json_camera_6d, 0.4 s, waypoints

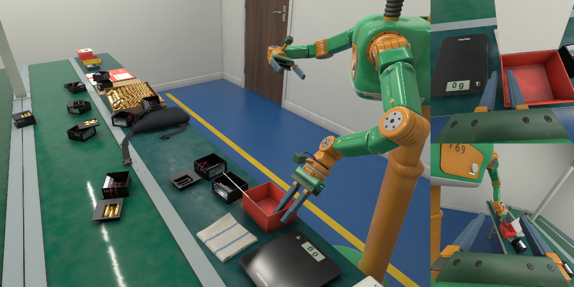R 268 -249 1096, 11 54 -83, -95 -19 -24, 80. L 181 196 848, -59 80 7, -48 -42 77, 22. Camera 640, -4 -87 -49
{"right": {"position": [0.268, -0.249, 1.096], "rotation": [0.287, -0.819, -0.497, -0.952, -0.187, -0.242], "gripper": 0.080}, "left": {"position": [0.181, 0.196, 0.848], "rotation": [-0.646, -0.425, -0.634, -0.479, -0.421, 0.770], "gripper": 0.022}}

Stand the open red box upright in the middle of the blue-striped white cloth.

{"right": {"position": [0.268, -0.249, 1.095], "rotation": [0.288, -0.819, -0.496, -0.952, -0.188, -0.242], "gripper": 0.080}, "left": {"position": [0.181, 0.197, 0.848], "rotation": [-0.647, -0.424, -0.634, -0.479, -0.421, 0.770], "gripper": 0.014}}
